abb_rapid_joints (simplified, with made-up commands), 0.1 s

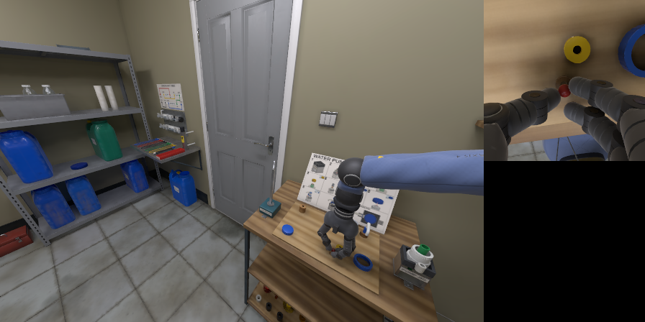R joints 110 13 -116 105 -67 14 -79, 695 47 47, -1 -4 -100, -19 -98 4, 6, tips 0 -16 176, 15 14 178, -15 10 177. Torso joints 572. Base. Camera 129 55 641, 70 57 -42, 63 -78 0
MoveAbsJ [110.0,12.6,-115.6,105.1,-67.1,13.7,-78.7], v10, fine, tool0;
g_MoveTo 5.6;
Set_thumb [0.0,-15.8,176.5];
Set_index [15.2,14.0,178.5];
Set_middle [-15.2,10.5,177.4];
Set_torso [572.5];
Set_base [0.0,0.0,0.0];

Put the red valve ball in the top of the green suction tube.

MoveAbsJ [110.3,12.8,-115.4,105.2,-67.3,14.0,-78.6], v20, fine, tool0;
g_MoveTo 3.0;
Set_thumb [0.0,-14.1,175.7];
Set_index [15.2,11.9,177.6];
Set_middle [-15.2,10.6,177.4];
